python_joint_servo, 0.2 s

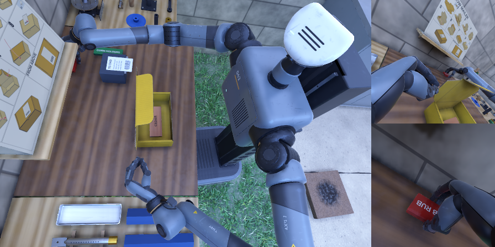R joints 47 42 -29 56 46 -51 23, 771 -391 804, 8 10 -99, 98 -17 6, 50, tips 16 12 124, 26 79 125, 6 79 125, -15 79 121. L joints 37 96 -73 127 44 29 103, 481 150 931, -12 -97 -23, -99 13 -5, 0, tips 16 -41 123, 24 -52 125, 6 -50 125, -13 -52 121. Torso joints 560. Base. Camera 454 296 1636, -20 -36 -91, -98 15 16
right.servo_j([0.827, 0.738, -0.509, 0.972, 0.811, -0.896, 0.395])
right.gripper.move(0.050)
right.move_thumb(0.016, 0.012, 0.124)
right.move_index(0.026, 0.079, 0.125)
right.move_middle(0.006, 0.079, 0.125)
right.move_ring(-0.015, 0.079, 0.121)
left.servo_j([0.647, 1.682, -1.275, 2.213, 0.768, 0.503, 1.799])
left.gripper.move(0.000)
left.move_thumb(0.016, -0.041, 0.123)
left.move_index(0.024, -0.052, 0.125)
left.move_middle(0.006, -0.050, 0.125)
left.move_ring(-0.013, -0.052, 0.121)
torso.move(0.560)
base.move(0.000, 0.000, 0.000)

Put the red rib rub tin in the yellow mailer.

right.servo_j([0.694, 0.856, -0.447, 1.204, 0.831, -0.964, 0.444])
right.gripper.move(0.036)
right.move_thumb(0.018, 0.028, 0.122)
right.move_index(0.025, 0.070, 0.124)
right.move_middle(0.006, 0.072, 0.124)
right.move_ring(-0.015, 0.077, 0.121)
left.servo_j([0.646, 1.683, -1.275, 2.213, 0.768, 0.506, 1.799])
left.move_thumb(0.016, -0.043, 0.122)
left.move_index(0.024, -0.049, 0.124)
left.move_middle(0.006, -0.050, 0.124)
